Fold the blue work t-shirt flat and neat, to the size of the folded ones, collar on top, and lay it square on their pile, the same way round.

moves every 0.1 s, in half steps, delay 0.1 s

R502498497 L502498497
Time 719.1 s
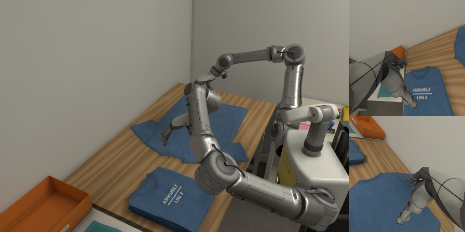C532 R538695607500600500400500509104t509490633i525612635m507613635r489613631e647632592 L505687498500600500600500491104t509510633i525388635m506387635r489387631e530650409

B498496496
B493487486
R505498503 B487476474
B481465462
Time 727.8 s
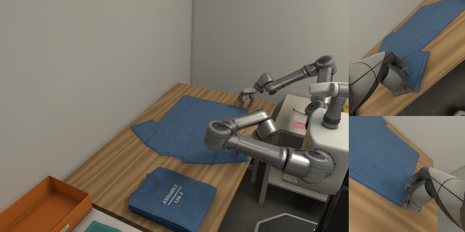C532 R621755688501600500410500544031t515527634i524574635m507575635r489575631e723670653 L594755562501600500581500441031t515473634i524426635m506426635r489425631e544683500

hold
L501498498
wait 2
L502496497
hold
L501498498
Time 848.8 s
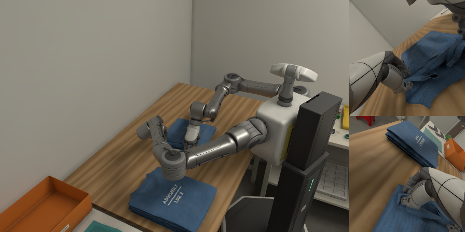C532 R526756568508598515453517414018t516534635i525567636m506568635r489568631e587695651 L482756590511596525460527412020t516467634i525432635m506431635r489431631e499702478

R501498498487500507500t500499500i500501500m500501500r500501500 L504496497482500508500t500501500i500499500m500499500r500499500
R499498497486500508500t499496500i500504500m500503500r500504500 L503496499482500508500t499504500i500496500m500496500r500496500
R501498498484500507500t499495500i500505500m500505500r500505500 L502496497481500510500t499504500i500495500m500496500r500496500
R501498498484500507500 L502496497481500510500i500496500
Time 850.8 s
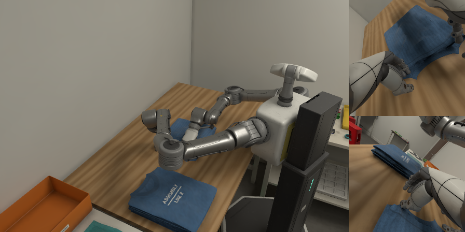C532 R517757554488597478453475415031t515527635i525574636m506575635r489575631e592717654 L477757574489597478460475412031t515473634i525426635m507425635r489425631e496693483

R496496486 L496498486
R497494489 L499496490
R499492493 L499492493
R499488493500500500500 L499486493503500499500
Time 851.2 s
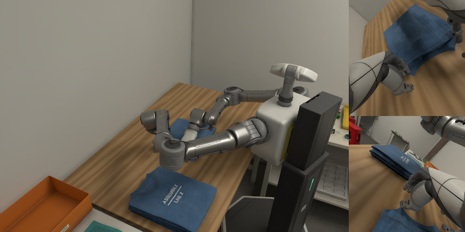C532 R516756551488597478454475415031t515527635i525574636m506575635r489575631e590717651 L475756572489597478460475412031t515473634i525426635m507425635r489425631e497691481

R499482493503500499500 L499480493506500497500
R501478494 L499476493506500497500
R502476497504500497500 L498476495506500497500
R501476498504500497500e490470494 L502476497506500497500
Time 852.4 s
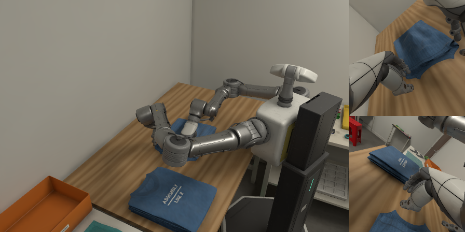C532 R517743553493599487450485414031t515527635i525574636m506575635r489575631e587703650 L475743571495599490459489409031t515473634i525426635m507425635r489425631e502682476

R515474518505506496500 L507472508
R517474519507506495500 L508474507504500497500
R517474519507504495500 L507476508506500497500
R517474519506504497500 L507474508
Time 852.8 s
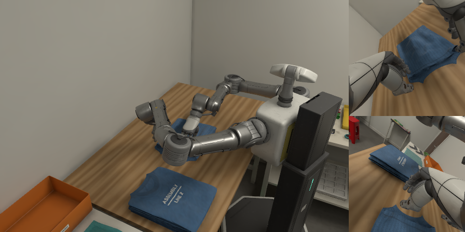C532 R520737557496600492446491416031t515527635i525574636m506575635r489575631e588697653 L476737573497600494459493409031t515473634i525426635m507425635r489425631e502681476

R517476519506506497500 L509474509505500498500
R518476521506506497500 L509476509505500498500
R517476519506506497500 L507476508504500497500
R515478518506504497500 L507478508504500497500
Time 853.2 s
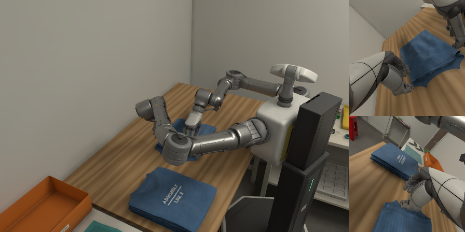C532 R524732562498600497443496418031t515527635i525574636m506575635r489575631e590692655 L478732576498600498459498409031t515473634i525426635m507425635r489425631e502680476

R514480517505504496500 L507480508504500497500
R510486510 L506486506503500499500
hold
R504498500
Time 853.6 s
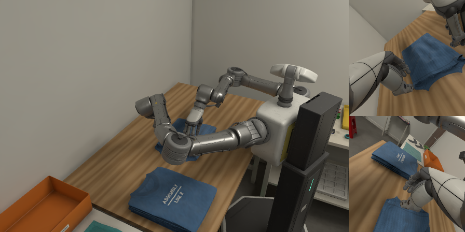C532 R526729565500600499441499420031t515527635i525574636m506575635r489575631e591688657 L478729577500600500459500409031t515473634i525426635m507425635r489425631e502680477

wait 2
B496504494
B488511482
B480520468
B472528456
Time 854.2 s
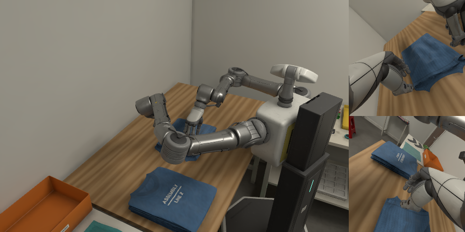C532 R526729565500600499439499421031t515527635i525574636m506575635r489575631e594687655 L479729579500600500457500410031t515473634i525426635m507425635r489425631e500680477

B466535445
B461540437
B457545431
B456547429
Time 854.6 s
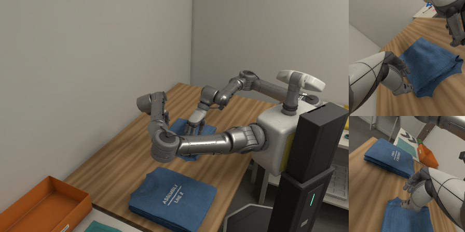C532 R528729562500600499427499432031t515527635i525574636m506575635r489575631e609687641 L483729583500600500443500418031t515473634i525426635m507425635r489425631e488680480

B456547428
B458544431
B462540438
B467535446
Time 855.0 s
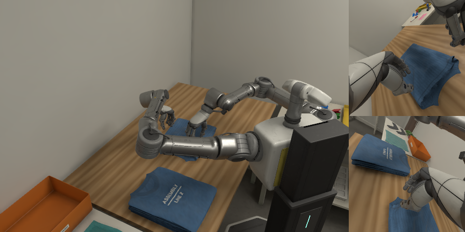C532 R529729558500600499414500449031t515527635i525574636m506575635r489575631e625688619 L490729589500600500427500432031t515473634i525426635m507425635r489425631e473680487

B472528455
B480520468
B488511481
hold
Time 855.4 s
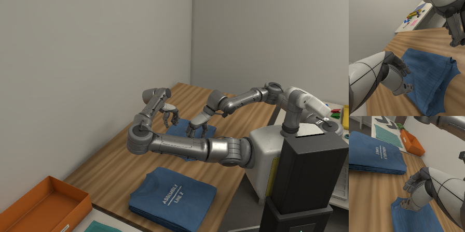C532 R529729556500600499408500461031t515527635i525574636m506575635r489575631e633688603 L495729592500600500418500443031t515473634i525426635m507425635r489425631e464680494

hold
hold
R500498496501500498500
hold
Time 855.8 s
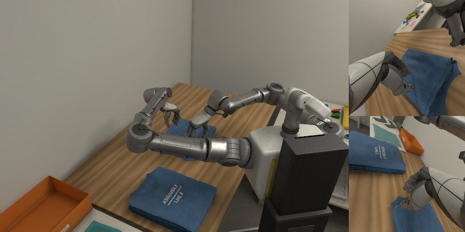C532 R530729557500600499407499463031t515527635i525574636m506575635r489575631e634688601 L496729593500600500417500444031t515473634i525426635m507425635r489425631e463680494

hold
hold
hold
hold
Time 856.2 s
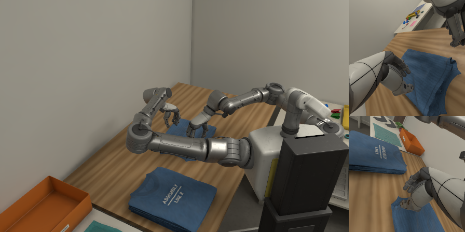C532 R530729556501600500407500462031t515527635i525574636m506575635r489575631e633687601 L496729592500600501417500444031t515473634i525426635m507425635r489425631e463680494

hold
R507498504500504500500t500499500i500501500m500501500r500501500 L503498504t500501500i500499500r500499500
R511498509500510500500t500500499m500501500 L505498512500498500500m500499500
R514498512500512500500t500499500i500501500r500501500 L505498516t500501500i500499500r500499500
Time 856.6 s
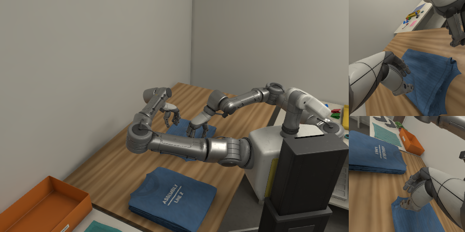C532 R530729557501600500407500464032t515527635i525574636m506575635r489575631e634687601 L496729592500600501417500444032t515473634i525425635m507425635r489425631e463680495

R513498514500514500500 L504498518500498500500r500499500
R515500515500514500500t500498500i500501500m500501500r500501500 L504498518t500501500i500499500m500499500r500499500
R515500515502514501500r500501500 L505498519502496501500
R516498516502516501500i500502500m500502500r500502500 L505498519t500502500i500498500m500498500r500499500
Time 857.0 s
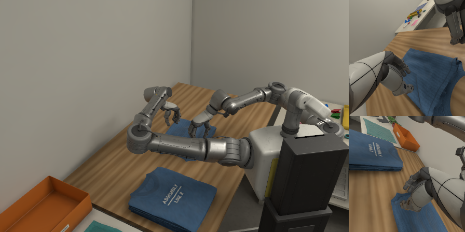C532 R533729560500600499404500473034t514526634i525575636m506576635r489576631e638687603 L496729597500600500418500443033t515474634i525424635m507424635r489424632e462685499

R516498516500516500500t500499500m500501500 L505498519500498500500i500499500m500499500
R515498518500518500500t500499500i500502500m500502500 L505498519500498500500t500502500i500498500m500498500r500498500
R516500520500518500500t500498500r500501500 L506498522500496500500i500499500m500499500
R519500520500518500500i500501500r500501500 L505498524t500502500i500498500m500498500r500498500
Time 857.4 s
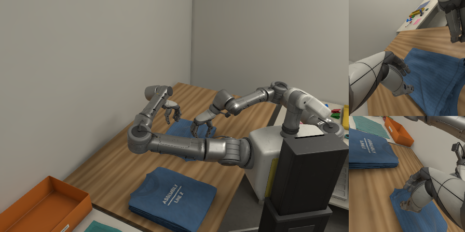C532 R536729564500600500401500486037t514524634i525577636m506578635r489578631e641687604 L497729601500600500419500441037t514476634i525423635m507423636r489422632e462688503

R519500520500520500500i500501500m500501500r500501500 L507498525502496501500i500499500m500499500
R518500521500522500500t500498500i500502500m500501500r500502500 L506498522t500502500i500499500m500499500r500499500
R518500521502522501500m500501500 L506498522500496500500i500499500
R517498523502522501500t500498500m500502500r500502500 L507500525500496500500t500502500i500498500m500498500r500498500
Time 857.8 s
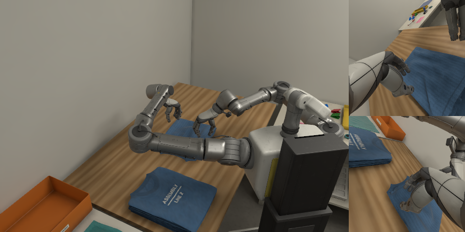C532 R539730569500600499400500501040t514523634i525579636m506579635r489579631e646687606 L498729607500600501421500439040t514477634i525421635m507421636r489420632e462691508

R517498523500522500500i500501500 L509500525500496500500t500501500i500499500m500499500r500499500
R518500526500522500500t500499500i500501500r500501500 L507498525502496501500t500502500i500499500m500498500r500498500
R518500526500524500500t500499500i500501500m500501500r500501500 L506498526502496501500t500501500i500499500
R518500526500526500500t500498500i500501500m500501500r500501500 L509500525500496500500t500502500i500498500
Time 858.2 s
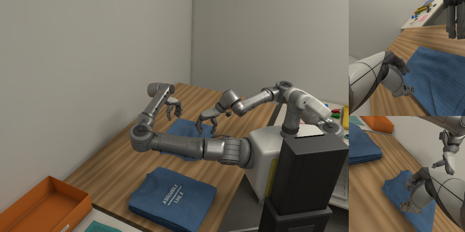C532 R542730575499600499402500518044t514521634i525581636m507581635r489581631e649688607 L499730613500600500423500436043t514479634i525420635m507419636r489419632e463694514

R518502526501526498500i500501500r500501500 L509500525500496500500t500501500i500499500
R517502528503524499500i500502500m500501500r500501500 L507500525502496501500t500501500i500499500m500499500r500499500
R517500528502526501500t500499500m500501500r500501500 L507502525501496503500t500501500i500499500
R516500529500528500500t500499500m500501500r500501500 L509500525500494500500m500499500r500498500
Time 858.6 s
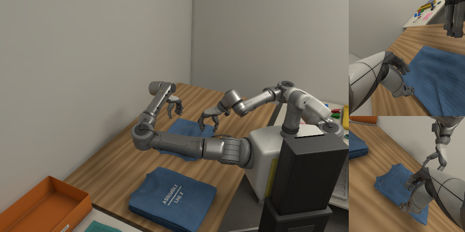C532 R546730581500600500407500536046t513519634i525582636m507582635r489582631e652688607 L500730619500600500425500434046t513480634i525418635m507418636r489418632e464697520

R516502529500528500500t500499500m500501500r500501500e504494500 L509500525500494500500t500501500i500499500m500499500
R514502528500528500500r500501500 L508500523500496500500t500501500
R513502530501528498500 L508500523502496501500
R512502532501528498500 L510500524502494501500
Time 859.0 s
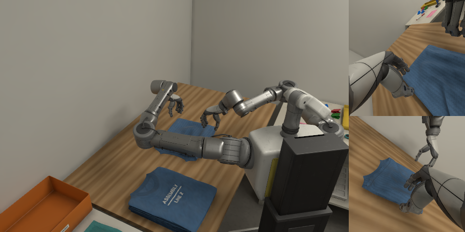C532 R549731588499600500417500556048t513519634i525583636m507583635r489584631e654687608 L501731625500600500427500431048t513481634i525417635m507417636r489416632e466699526

R511500529502528501500 L510502524500494500500
R510502531502530501500 L508502523500494500500
R511504534500530500500 L511502522502494501500
R510504535500532500500 L511504522501494503500
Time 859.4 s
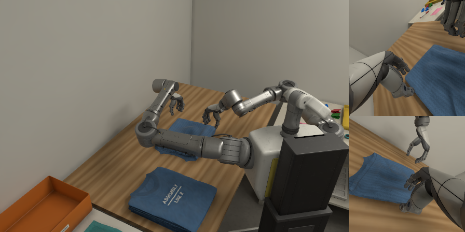C532 R551732595500600500431500573048t513519634i525583636m507583635r489584631e653687608 L503732630500600500430500428049t513482634i525417635m507417636r489416632e468701530

R510504535500534500500 L511504522499494502500
R507506536500534500500 L513506521500494500500
R508508539499534497500 L513508521500494500500
R508510539499536497500 L513508521499492502500
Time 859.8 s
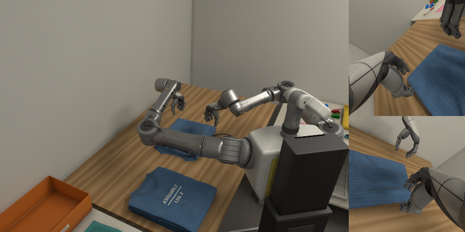C532 R552733604499600499452500587048t513518634i525583636m507583635r489584631e652688607 L505733635500600499434499425049t513482634i525417635m507417636r489416632e470702535

R509510537500536500500e486500497 L512508520499492502500
R508510534500534500500 L513508519499494502500
R507510536498534499500 L514510517501494503500
R506510533498532499500 L514512517499494502500
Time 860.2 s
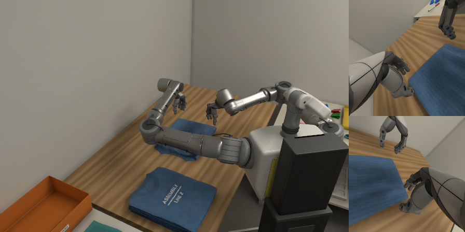C532 R554736612500600498476502597048t513518634i525583636m507583635r489584631e648688606 L507736640499600498438498422049t513482634i525417635m507417636r489416632e472704540

R507512532500530500500 L514512517499494502500
R508512527500526500500 L513510514499494502500
R507512525500524500500 L511510513
R506512522499522502500 L509510512500498500500
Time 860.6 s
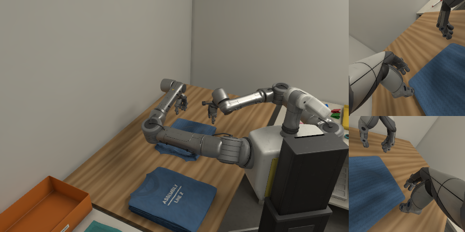C532 R555739620500600496499504600048t513518634i525583636m507583635r489584631e645690606 L509739644498600497442496419049t513482634i525417635m507417636r489416632e474705543

R505512519498520499500 L509512509499496502500
R506512515498518499500e489498496 L509512509
R505510512500514500500e489490496 L509510508
R507510508500512500500e495488497 L508510507499500502500
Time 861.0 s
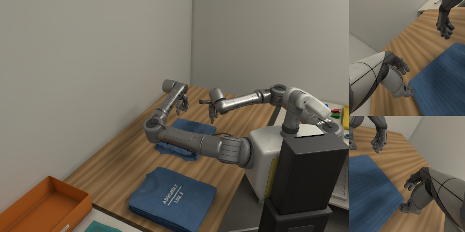C532 R556742624499600495515505599048t513518634i525583636m507583635r489584631e642691605 L511742647498600496443495418049t513482634i525417635m507417636r489416632e476707546

R505510507499510502500e493490496 L504510505e508502511
R503510506499508502500 L504510505
R504510505500508500500 L505510503499500502500
R505514503498508499500e490502497 L505512503
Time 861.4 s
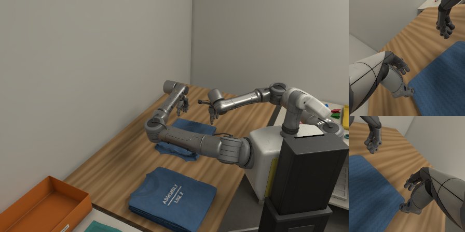C532 R556745626498600494522506597048t513518634i525583636m507583635r489584631e642689604 L512745648497600495443494418049t513482634i525417635m507417636r489416632e477707547

R504514505497508501500e490496497 L505512503
R503510502499506502500e497494498 L505512503
R503510502500504500500e495494497 L503512502499500502500
R503510502500504500500e495496497 L503510502
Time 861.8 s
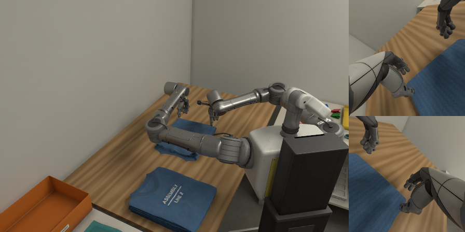C532 R557748627498600493528507596048t513518634i525583636m507583635r489584631e641689604 L512748650496600494443493418049t513482634i525417635m507417636r489416632e478709548

R503510502499504502500e494506499 L503508502
R504510500 L504508500499500502500
R503510499499502502500 L504510500
R503508499 L504508500
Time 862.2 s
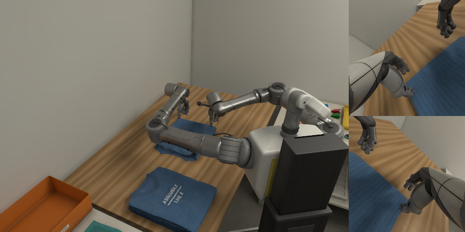C532 R557751628497600493530508595048t513518634i525583636m507583635r489584631e640689604 L512751650495600493444492418049t513482634i525417635m507417636r489416632e479710549

R503508499498502499500 L503508499
hold
hold
hold
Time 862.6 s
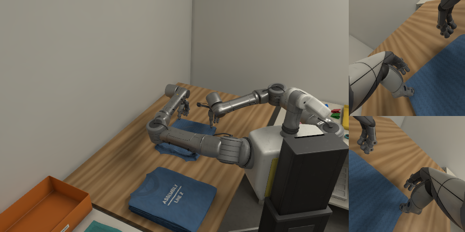C532 R557753628497600491532509594048t513518634i525583636m507583635r489584631e640690604 L513753650495600493444492418049t513482634i525417635m507417636r489416632e479711550

R504502497 L502502497
R501506498 L502506497
R499512497 L500510496
R497514496 L500512496
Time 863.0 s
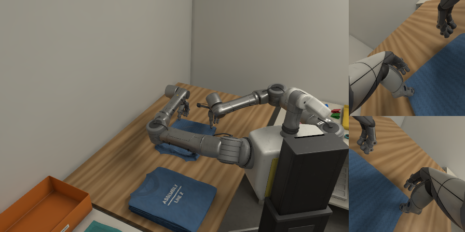C532 R557754628497600492532509594048t513518634i525583636m507583635r489584631e640691604 L513754650495600493444492418049t513482634i525417635m507417636r489416632e479711549

R499514497502500501500 L500514496
R499514497 L500514496
R500514496 L500514496
R497514496 L500514496497500501500
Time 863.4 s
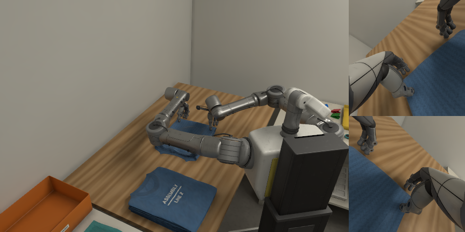C532 R556758628497600492532508595048t513518634i525583636m507583635r489584631e639693604 L512757650495600493444492418049t513482634i525417635m507417636r489416632e479713549

R497512496 L500512496
R499510497 L501508498500500500500
hold
hold
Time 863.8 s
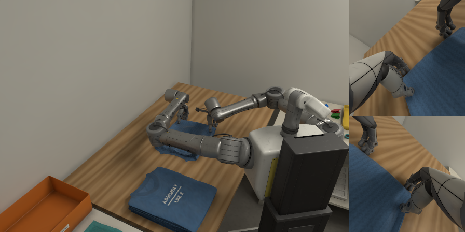C532 R556760627497600492532508595048t513519634i525583636m507583635r489584631e638695603 L512760649495600492443491418049t513482634i525417635m507417636r489416632e479714548

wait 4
R504500497 L502498497
R504502497 L502502497
R501504498 L501504498
R501506498 L501506498
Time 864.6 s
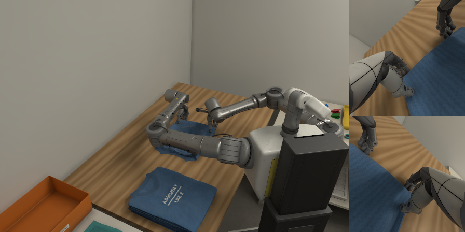C532 R556761627497600492532508595048t513519634i525583636m507583635r489584631e638695604 L512761649495600492444491418049t513482634i525417635m507417636r489416632e479715548

R502506497 L502506497
R502506497t500499500 L502506497
R501506498 L501506498
L501506498
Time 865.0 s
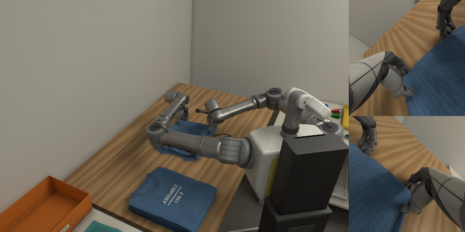C532 R556762627497600492532508595048t513519634i525583636m507583635r489584631e638696603 L512762649495600492443491418049t513482634i525417635m507417636r489416632e479715548

R503502499
Lt500501500
R502504497t500501500i500499500m500499500r500498500 L502504497t500499500i500501500m500501500r500501500
Rt500505500i500496500m500498500r500494500 L500504496
R501504494t501511499i500493499m500496499r500494500 L498504495t500493499i499504500m500503499r500504500
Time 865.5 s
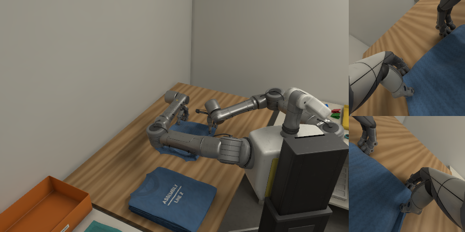C532 R556763627497600492532508594048t513519634i525583636m507583635r489583631e638697603 L512763649495600492443491418048t513481634i525417635m507417636r489416632e479716548

R501504494t501519497i499488498m500494499r500495500 L498506495t501484498i499508499m500505499r500506500
R500504496t502525494i499486497m500492498r500496500 L498504495t502476495i499513498m500508498r500506500
R500504496t502521495m500493499r500496500 L500504496t502476494i499512497m500507498r500505500
Rt500514496i499492498m500494499r500495500 L502504497t501480495i500511498m500507499r500505500
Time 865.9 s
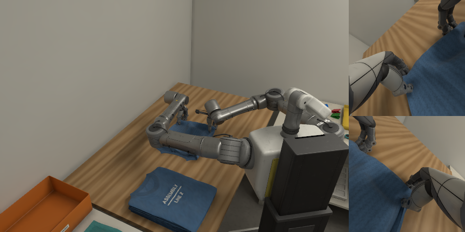C532 R555763626497600492532509595020t517536631i524570634m507575634r489576631e638697603 L511763648495600492444490418026t516468632i524427634m507424634r489422632e478716547

R502504497t499504500i500496500m500496500r500495500 L502504497t500490498i500506500r500505500
R500504496t498498502i500499501m500498501r500495500 L500504496t499493499i500505500m500504500r500505500
R501504494t498496502r500496500 L500504496t499496499m500504500r500505500
R501504494t498496502 L500506496t499499500i500503499r500505499
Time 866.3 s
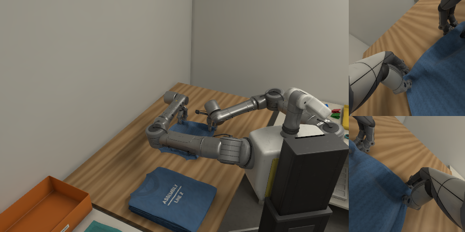C532 R555763626497600492532508594013t517541631i524569634m507571634r489570631e637697603 L510763647495600492444491418015t517460631i524430634m507428634r489428632e478716547

R499504493t498493502i500501500m500500501r500501500 L498506495t499501501i500502500
R499504493t498489503i501502501r500503500 L499504493t499498500i500504500r500503499
R499506493t498487503i501502501r500503500 L499504493t499495499i500506499m499503500r500503500
R499506493t498492503i500500501m500498500r500500499 L498506495t500489497i499509498m499505499
